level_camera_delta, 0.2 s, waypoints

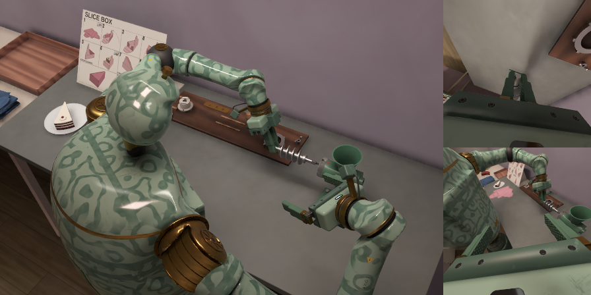R 111 873 679, -52 43 73, 81 -1 58, 110. L 58 1105 1039, 27 89 -37, 52 19 83, 12. Base. Camera 2119, -7 72 69, 100 9 0

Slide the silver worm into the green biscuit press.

R501500500 L520500484500501500488 B500500500
